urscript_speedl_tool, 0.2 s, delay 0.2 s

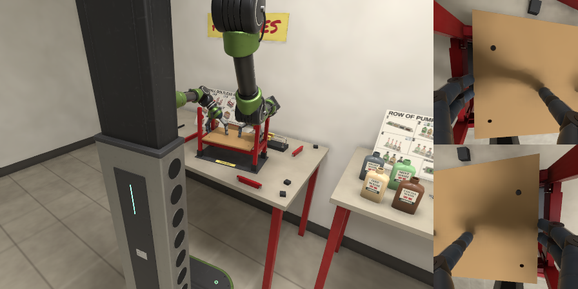R 188 591 1287, -11 99 10, 88 15 -45, 96, tips 0 -59 145, 12 54 147, -12 54 147. L 12 591 1378, 14 99 -2, 88 -13 -46, 96, tips 0 59 145, 12 -54 147, -12 -54 147. Base. Camera 1477, 1 44 90, 100 -1 0

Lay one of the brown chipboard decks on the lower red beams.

speedl(in_tool([-0.001, 0.007, -0.010, 0.00, 0.00, 0.00]), a=5) # right
rq_move(97) # right
set_thumb([0.000, 0.000, 0.000]) # right
set_index([0.000, 0.013, -0.002]) # right
set_middle([0.000, 0.010, -0.003]) # right
speedl(in_tool([0.000, -0.006, -0.006, 0.00, 0.00, 0.00]), a=5) # left
rq_move(98) # left
set_thumb([0.000, 0.000, 0.000]) # left
set_index([0.000, -0.008, -0.002]) # left
set_middle([0.000, -0.008, -0.002]) # left
set_base([0.000, 0.000, 0.00])
